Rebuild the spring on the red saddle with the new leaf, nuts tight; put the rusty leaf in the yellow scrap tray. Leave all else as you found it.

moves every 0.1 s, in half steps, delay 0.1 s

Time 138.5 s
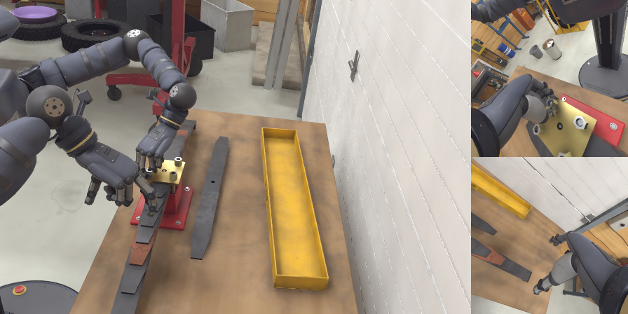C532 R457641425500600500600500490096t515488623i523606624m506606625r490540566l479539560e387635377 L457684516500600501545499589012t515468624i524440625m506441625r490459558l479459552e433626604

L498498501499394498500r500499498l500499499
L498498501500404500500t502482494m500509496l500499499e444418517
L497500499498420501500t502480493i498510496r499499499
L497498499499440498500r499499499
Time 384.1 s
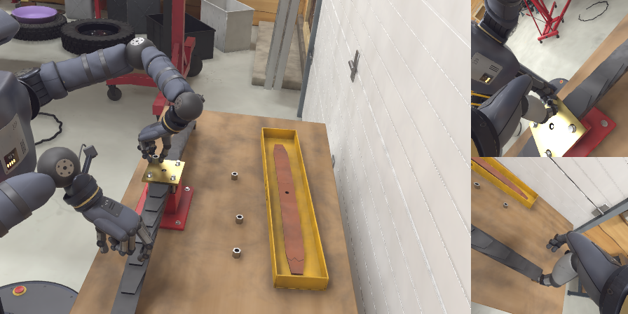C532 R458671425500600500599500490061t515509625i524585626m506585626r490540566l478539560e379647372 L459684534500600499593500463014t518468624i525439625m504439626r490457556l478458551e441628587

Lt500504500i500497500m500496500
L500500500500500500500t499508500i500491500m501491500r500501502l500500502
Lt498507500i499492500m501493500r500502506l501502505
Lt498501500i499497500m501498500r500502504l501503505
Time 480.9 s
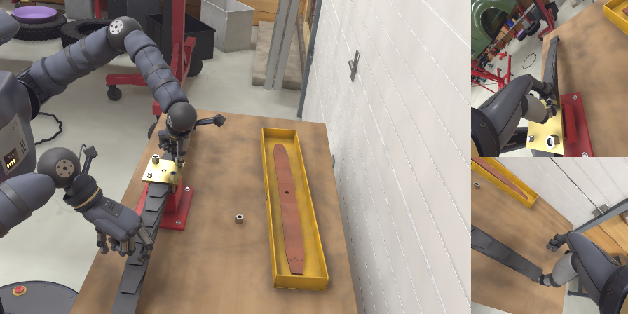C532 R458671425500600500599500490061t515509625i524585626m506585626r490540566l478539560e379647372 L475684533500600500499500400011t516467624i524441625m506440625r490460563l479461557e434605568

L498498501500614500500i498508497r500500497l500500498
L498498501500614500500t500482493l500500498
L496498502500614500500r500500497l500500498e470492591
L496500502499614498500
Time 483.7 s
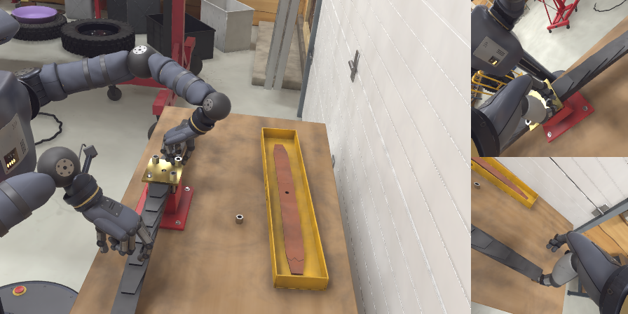C532 R458671425500600500599500490061t515509625i524585626m506585626r490540566l478539560e379647372 L475685533500600500593500463011t515467624i524442625m507439625r490457556l478458551e443627574

L499498498500540500500
hold
hold
hold
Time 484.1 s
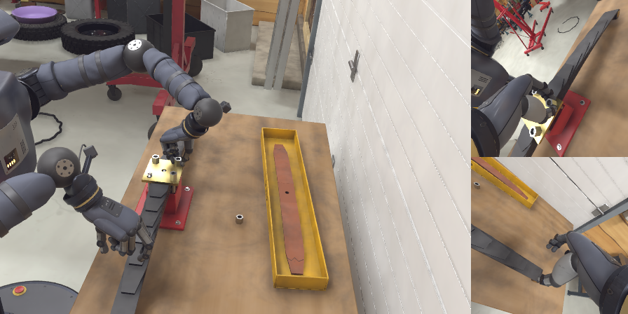C532 R458671425500600500599500490061t515509625i524585626m506585626r490540566l478539560e379647372 L475685533500600499581500442011t514467624i524442625m507439625r490457556l478458551e443624572

L498498496500496500500t499485495i499506498m499509496
L498498496500490500500t500494498i499502499m499504498
L499498498500482500500t500501500i500499500m500499500
L499498498500472500500t500502500i500498500m500499500
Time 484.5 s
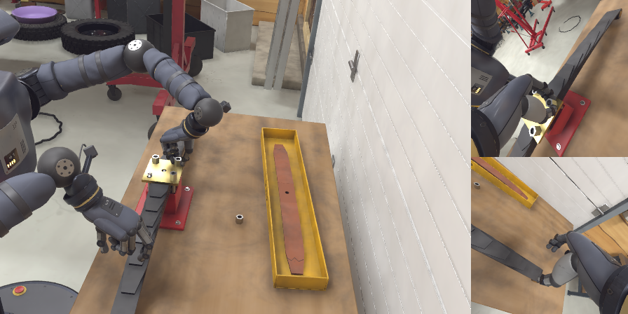C532 R458671425500600500599500490061t515509625i524585626m506585626r490540566l478539560e379647372 L475685533500600500584500445012t515467624i524441625m507438625r490457556l478458551e443625572

L497498499500456500500t500503500i500497500m501498500e501502511
L500500500500438500500t500504500i500497500m500497500
L500500500500414500500t500505500i499494500m500495499r500500503l500502503e495504538
L501500502500396500500i499494500r500501503l500501503
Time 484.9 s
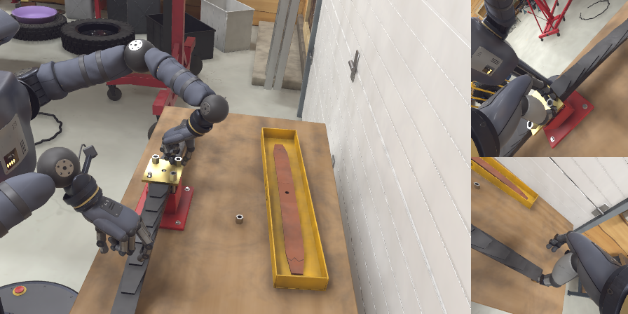C532 R458671425500600500599500490061t515509625i524585626m506585626r490540566l478539560e379647372 L475684533500600500598500480020t514471624i524436625m507435626r490457556l478458551e442626577

L500500504500386500500i500496500m499498500r500502507l501502506e483514587
L497500504498386501500i500499500r500501504l501500504e476528607
L497500504498386501500l500500503e465530612
L499498503500384500500t501500501r500500502l500500502
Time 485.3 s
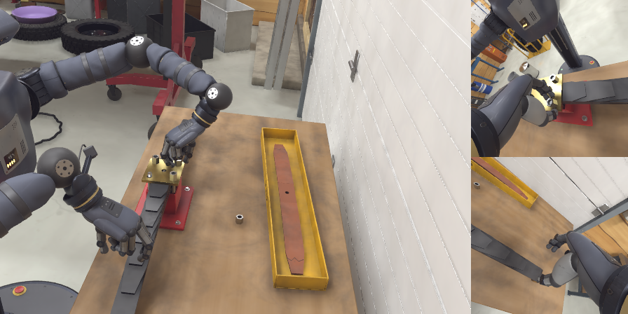C532 R458670425500600500599500490061t515509625i524585626m506585626r490540566l478539560e379647372 L475685533500600500582500558027t514474624i524432625m506432625r490459562l478460556e438630597

L498498501499384498500
L497498499499386498500r500500502e436474582
L497500499499390498500r500500502l501500501
L498498501499394498500e440446541
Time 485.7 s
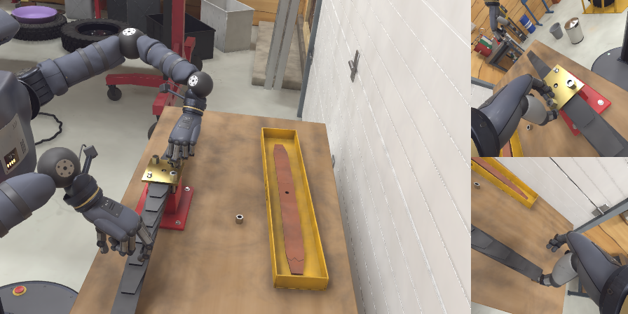C532 R458671425500600500599500490061t515509625i524585626m506585626r490540566l478539560e379647372 L475684533500600501512499599027t515474625i524432625m506432625r490459564l478460558e425626614

L497500499497406499500l500501501
L497498499497416499500r500501501l500501501e457418490
L499500498500422500500
L499498498500430500500e468400442
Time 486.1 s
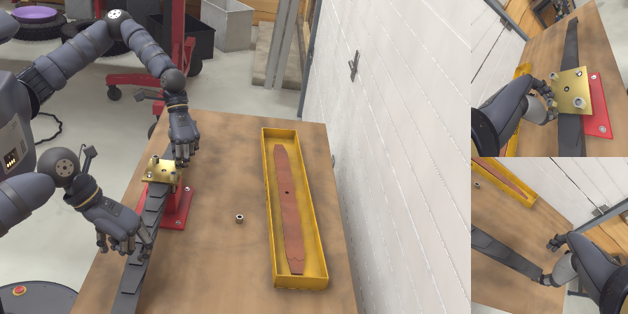C532 R458671425500600500599500490061t515509625i524585626m506585626r490540566l478539560e379647372 L475685533500600500447500585027t515474625i524432625m506432625r490460566l478461559e416609613

L497498499500440500500e480432452
L500500500500444500500e492462466
L501500502500444500500e500478473
L502500499500436500500e511492477
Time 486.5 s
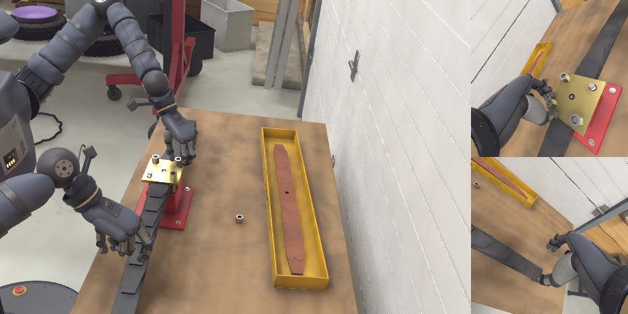C532 R458671425500600500599500490061t515509625i524585626m506585626r490540566l478539560e379647372 L474685533500600500416500554027t515474625i524432625m506432625r490460566l478461560e413599604

L501500497500422500500e526510480
L501500497500412500500e542524477
L502500499500400500500e558534464
L502500499500390500500e564532441
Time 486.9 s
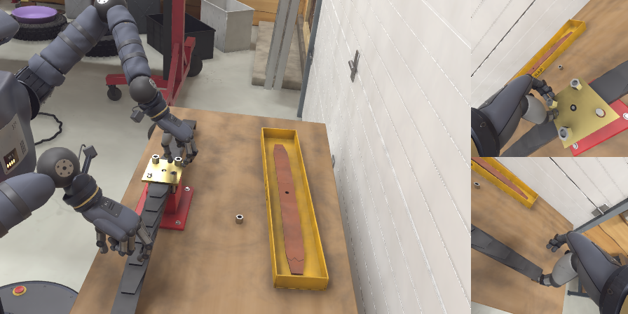C532 R458670425500600500599500490061t515509625i524585626m506585626r490540566l478539560e379647372 L474684533500600500400500500027t515474625i524432625m506432625r490460566l478461560e421603599

L501500497500386500500
L501500497500386500500
L499500498500384500500e533500402
L497502499501388502500
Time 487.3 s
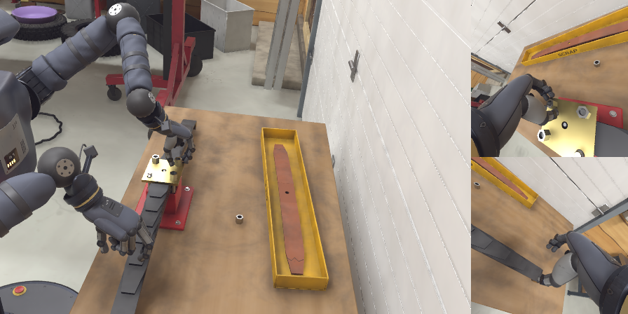C532 R458671425500600500599500490061t515509625i524585626m506585626r490540566l478539560e379647372 L475684533500600500441500419027t515474625i524432625m506432625r490460566l478461560e431605581

L499500498501410502500
L500502500501436502500
L501500502500466500500
L500500500500488500500
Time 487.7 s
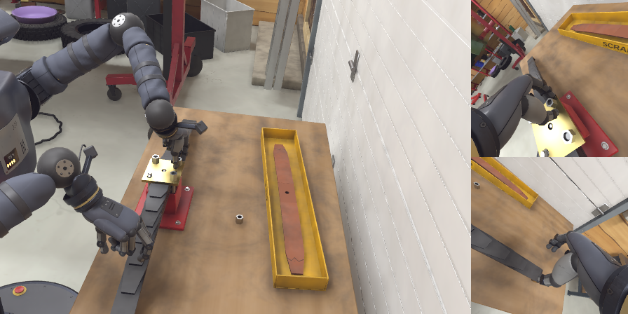C532 R458671425500600500599500490061t515509625i524585626m506585626r490540566l478539560e379647372 L475685533500600500485500401027t515474625i524432625m506432625r490460566l478461560e435607572

hold
hold
Lt500495500i500503500m500504500
Lt500494500i500504500m500505500
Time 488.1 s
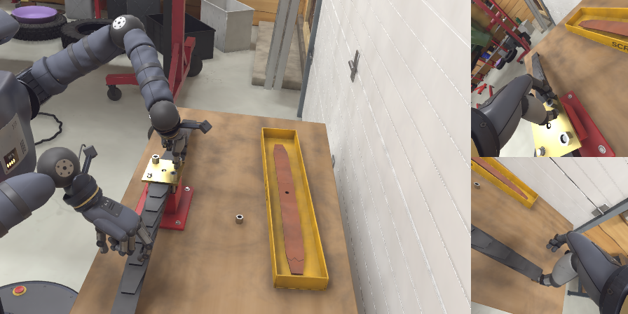C532 R458671425500600500599500490061t515509625i524585626m506585626r490540566l478539560e379647372 L475684533500600500487500401025t515473625i524433625m506433625r490460566l478461560e435608571

Lt500494500i500504500m500505500
Lt500495500i500504500m500505500
Lt500495500i500504500m500505500
Lt500500499i500505500m500501499
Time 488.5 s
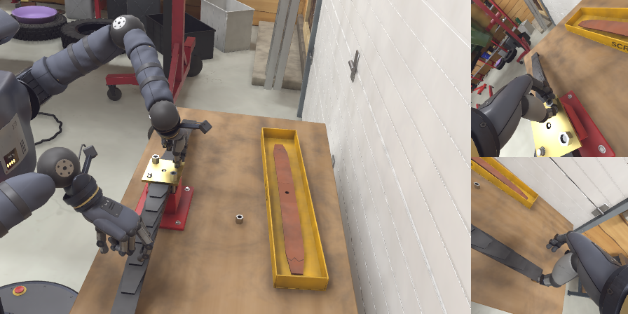C532 R458671425500600500599500490061t515509625i524585626m506585626r490540566l478539560e379647372 L475684533500600500487500401015t515468625i524438625m506438626r490460566l478461560e435608571

Lt500497499i500501500m500502499
Lt501487496i499504498m500507497r500500499l501500499
Lt502477492i498508497m500511496r500500497l501500497
hold
Li499508497r500500497l501500497
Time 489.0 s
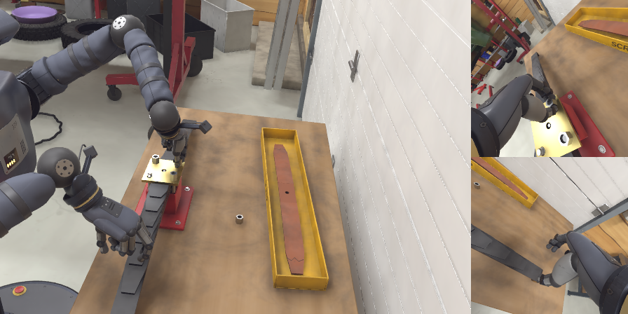C532 R458671425500600500599500490061t515509625i524585626m506585626r490540566l478539560e379647372 L475684532500600500487500401012t516466624i523439625m507438626r490460563l479461557e435608571

L499498503500506500500m499511495r500500497l501500497
L499498503500512500500t501480493e493490504
L499498503500518500500r500500497l500500498
L498498501500526500500r500499497l500500498
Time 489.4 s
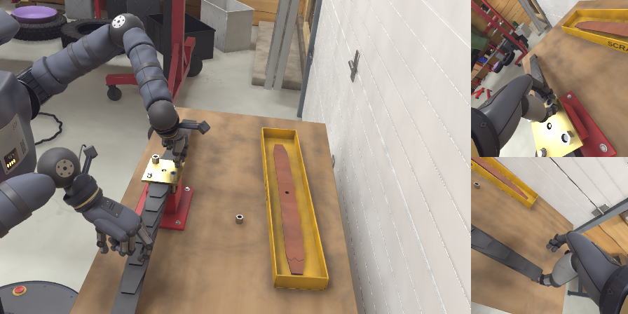C532 R458671425500600500599500490061t515509625i524585626m506585626r490540566l478539560e379647372 L475684533500600501479500402011t516466624i524440625m506439625r490460560l479461554e434606572

L498500501500544500500t501476491i498508497m499511495
L499500503500558500500t500479492i498508498r500499498l500499498
L499498503500566500500i499507498m500510496
L499498503500568500500t500477491i499509497m500511495r499499498e480490553
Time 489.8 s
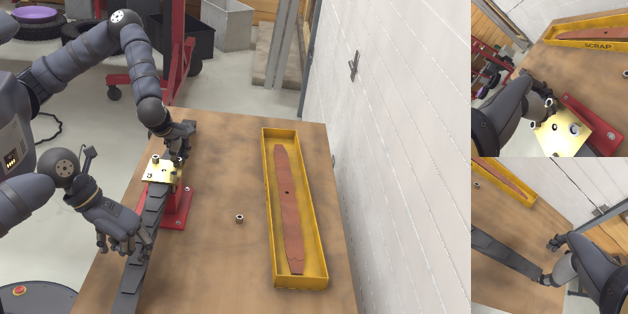C532 R458671425500600500599500490061t515509625i524585626m506585626r490540566l478539560e379647372 L475684533500600501439500421011t516466624i524440625m506439625r490459557l479460552e432605579

L499500503499568498500t501474489i498510496m500513494l500499499
L499500503499566498500t501472488i498511496m500514494r500499499
L499498503500568500500r500498499l500499499
L501498502500568500500e477510565
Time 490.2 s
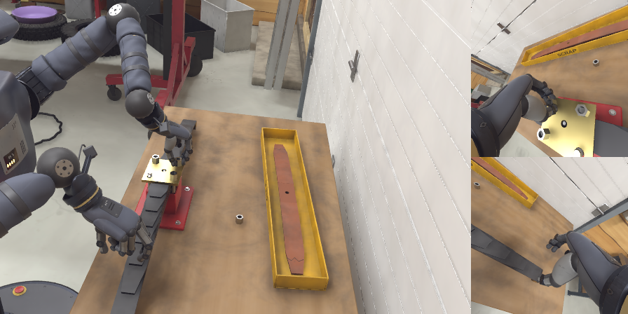C532 R458671425500600500600500490061t515509625i524585626m506585626r490540566l478539560e379647372 L474685533500600501411500454011t516465624i524440625m507439625r490458556l478459551e428605592

L501500502498568501500m499515493l500499500
L501498502498568501500
L501498502500566500500
L501500502499564498500e482544565
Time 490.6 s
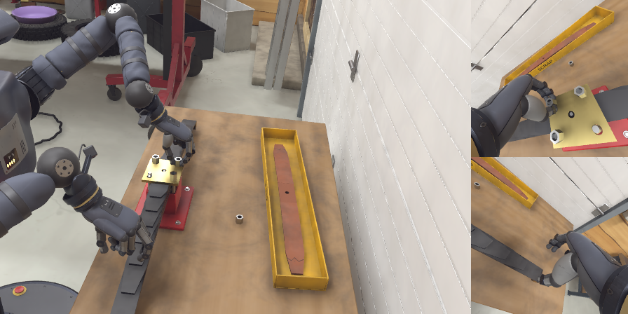C532 R458671425500600500600500490061t515509625i524585626m506585626r490540566l478539560e379647372 L474685533500600501400500501011t516466624i524440625m507439625r490457556l478458551e423610606

L501498502499554498500
L501498502498540501500
L503500501500528500500
L502498499500524500500
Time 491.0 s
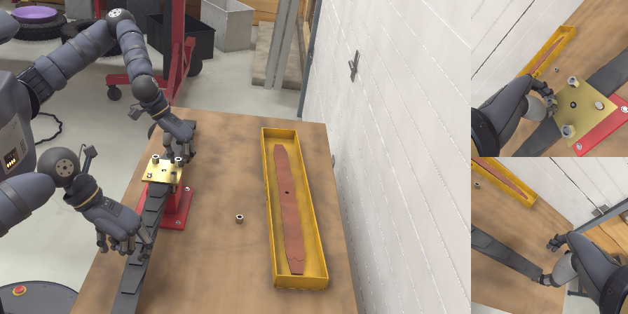C532 R458671425500600500599500490061t515509625i524585626m506585626r490540566l478539560e379647372 L474685533500600500406500533011t516466624i524441625m507439625r490457556l478458551e420616614

L502498499500522500500
L503500501498520501500t500475490i498509497m498513494
L502498499500520500500t500474489
L502498499500522500500t501472488i498510496m499514493
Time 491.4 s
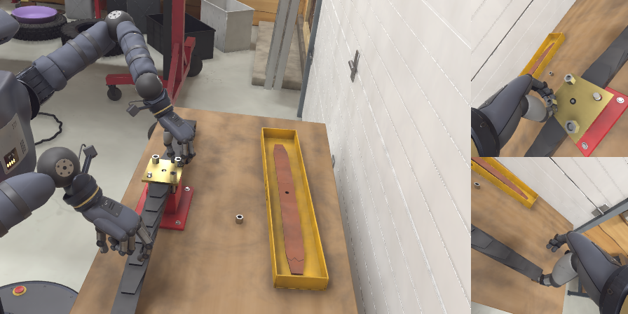C532 R458670425500600500599500490061t515509625i524585626m506585626r490540566l478539560e379647372 L474685533500600500412500548011t516466624i524440625m506439625r490457556l478458551e419619616

L503500501500522500500
L503498501498520501500
L503498501500512500500
hold
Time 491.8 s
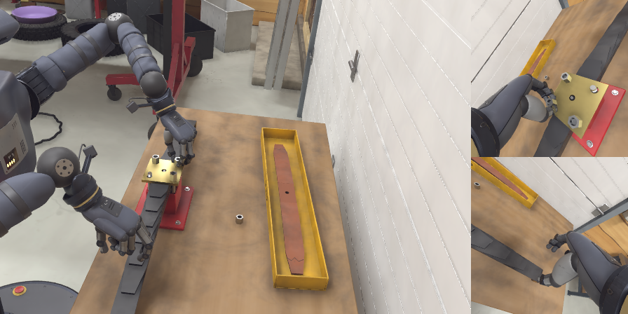C532 R458670425500600500599500490061t515509625i524585626m506585626r490540566l478539560e379647372 L474685533500600500419500559011t517466624i524441625m507439625r490457556l478458551e419621618

hold
L502498499500508500500
L503498501500516500500
L503498501498518501500
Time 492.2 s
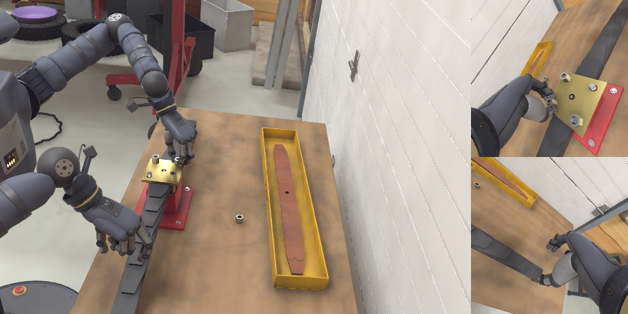C532 R458671425500600500599500490061t515509625i524585626m506585626r490540566l478539560e379647372 L474685533501600500423500564011t517466624i524441625m507439625r490457556l478458551e418622619

L502498499500520500500
L502498499500520500500
L503498501500520500500
L502498499500520500500
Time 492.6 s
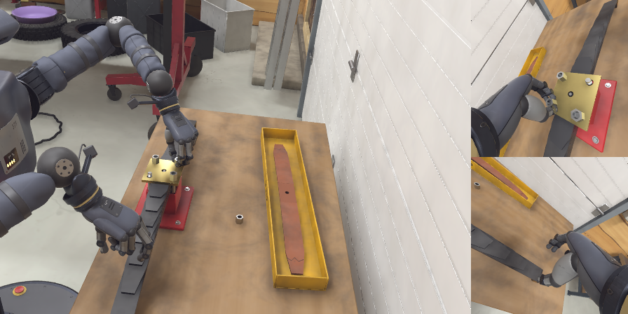C532 R458670425500600500599500490061t515509625i524585626m506585626r490540566l478539560e379647372 L474685533501600500435500576011t517466624i524441625m507439625r490457556l478458551e419625620

L502498499500520500500
L502498499498520501500t499472488
L502498499499520503500e505506497
L502498499501520502500
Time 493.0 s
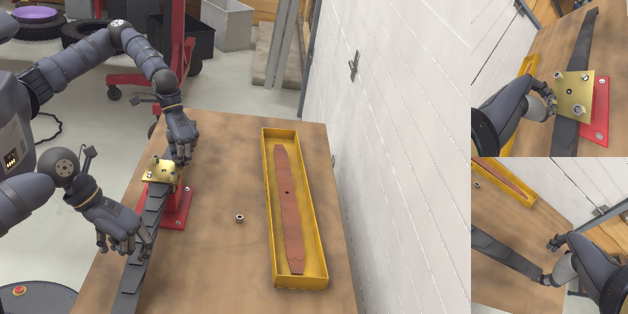C532 R458670425500600500599500490061t515509625i524585626m506585626r490540566l478539560e379647372 L474685533500600500445500584011t516466624i524441625m507439625r490457556l478458551e419627621

L502498499500520500500
L502498499500520500500
L502498499500518500500
L502498499500512500500
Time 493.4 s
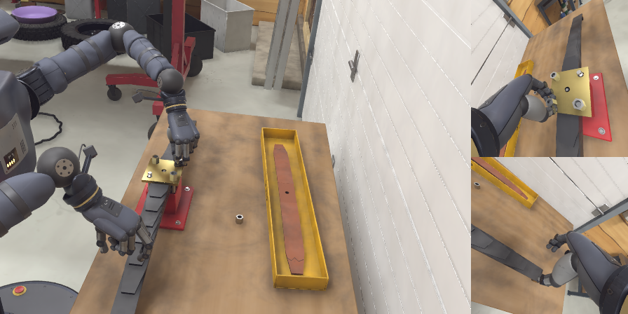C532 R458670425500600500599500490061t515509625i524585626m506585626r490540566l478539560e379647372 L474685533501600500458500591011t516466624i524441624m507439625r490457556l478458551e420629621

hold
hold
L502498499500508500500
L502498499500516500500
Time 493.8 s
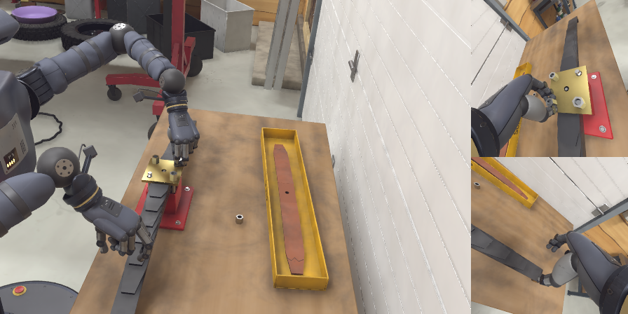C532 R458670425500600500599500490061t515509625i524585626m506585626r490540566l478539560e379647372 L474685533501600500462500592011t516466624i524441625m507439625r490457556l478458551e421630621

L502498499501520502500
L501498497501520502500
L501498497500520500500
L500498500500520500500
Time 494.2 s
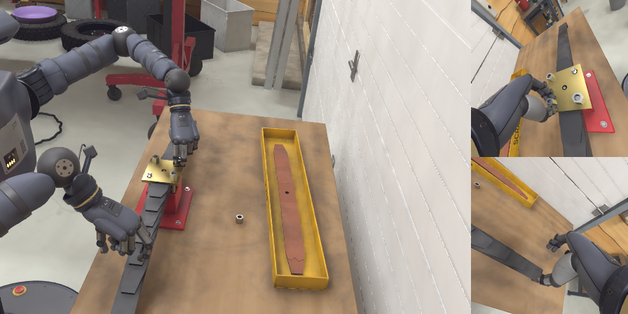C532 R458670425500600500599500490061t515509625i524585626m506585626r490540566l478539560e379647372 L475685533501600500476500597011t517466624i524440625m507439625r490457556l478458551e422632620

L501498497500520500500
L501498497501520502500e511502490
L501498497499522503500
L501498497498522501500
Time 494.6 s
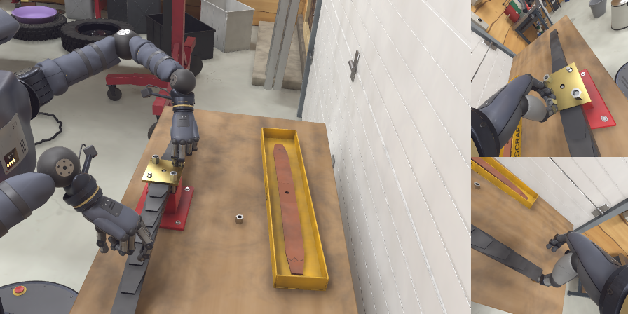C532 R458670425500600500600500490061t515509625i524585626m506585626r490540566l478539560e379647372 L475685534500600500490500600011t517465624i524440625m507439625r490457556l478458551e424634618

L499498498500520500500
L499498498500520500500
L499498498501522502500
L499498498500520500500
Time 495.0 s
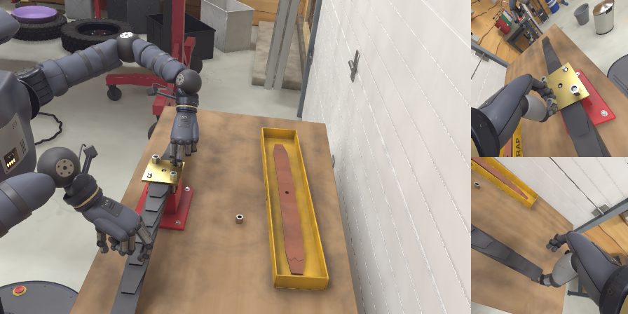C532 R458671425500600500599500490061t515509625i524585626m506585626r490540566l478539560e379647372 L475685534500600500505500600011t518465624i524440625m507439625r490457556l478458551e427636616

L499498498500512500500t497472488
hold
hold
L499498498500510500500
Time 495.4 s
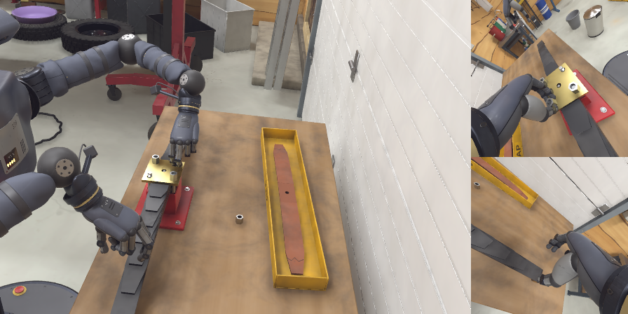C532 R458671425500600500599500490061t515509625i524585626m506585626r490540566l478539560e379647372 L475685534500600500510500599011t518465624i524440625m506440625r490457556l478458551e427636615

L499498498500518500500
L499498498500522500500e511498486
L499498498500522500500t495472488m499513494
L499498498500522500500
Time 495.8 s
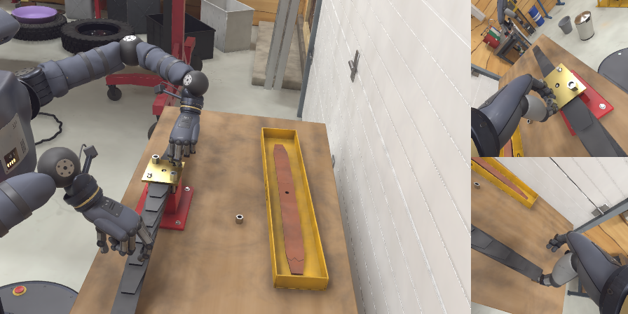C532 R458671425500600500599500490061t515509625i524585626m506585626r490540566l478539560e379647372 L475685534500600500524500597010t518465625i524440625m506440625r490457556l478458551e429637613

L499498498500522500500
L499500498500522500500
L499500498501522502500
L499498498501522502500t493473488
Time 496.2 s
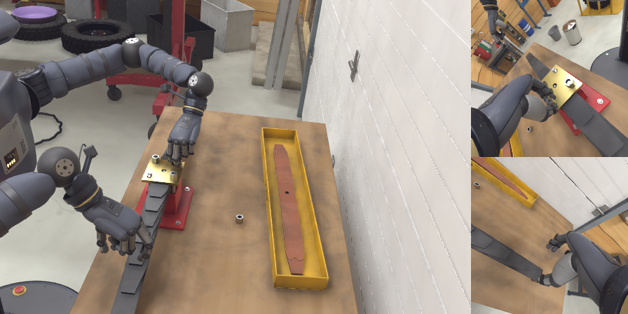C532 R458670425500600500599500490061t515509625i524585626m506585626r490540566l478539560e379647372 L475685534500600499538501592010t519465624i524440625m505440625r490457556l478458551e432638610

L499498498500522500500
L499500498500522500500
L499498498502522499500
hold
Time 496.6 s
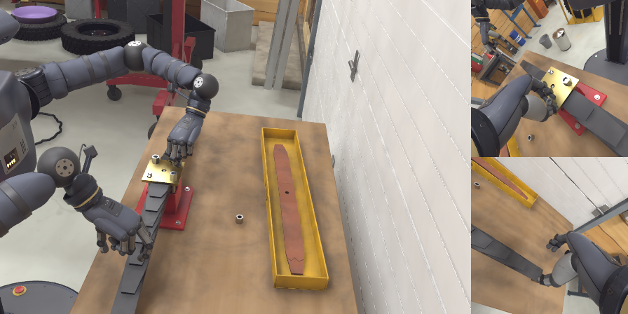C532 R458671425500600500599500490061t515509625i524585626m506585626r490540566l478539560e379647372 L475685534500600500553500585010t519465624i524439625m505440625r490457556l478458551e434639607

L499500498500506500500t491473487
hold
hold
L499498498500510500500e504494491
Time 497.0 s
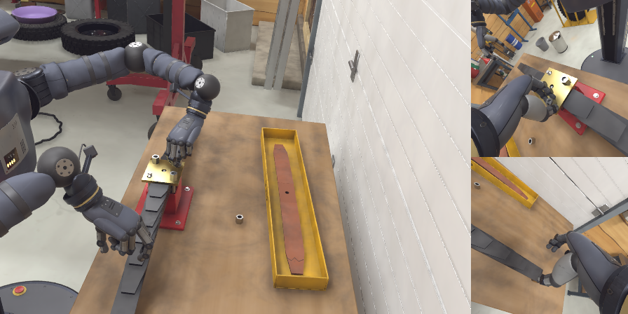C532 R458670425500600500600500490061t515509625i524585626m506585626r490540566l478539560e379647372 L475685534500600499554500584010t519465624i524439625m505440625r490457556l478458551e435639606

L499498498500518500500t489473487e511492481
L498498496502522499500
L498498496502522499500
L499500498501524502500
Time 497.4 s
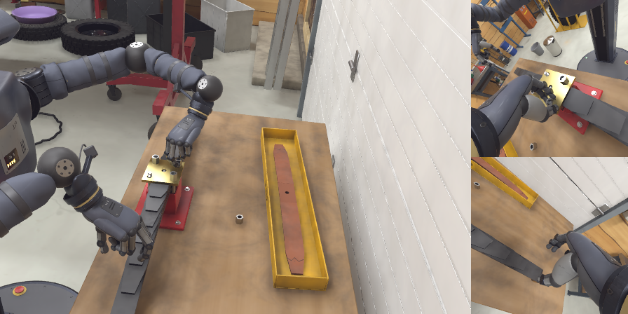C532 R458671425500600500599500490061t515509625i524585626m506585626r490540566l478539560e379647372 L475685534501600500564500577011t519465624i524439625m505440625r490457556l478458551e436638603

L499500498501524502500
L498500496500522500500
L496498500502520499500t499475490i497513496
L496500504502514499500t514480492m500509495
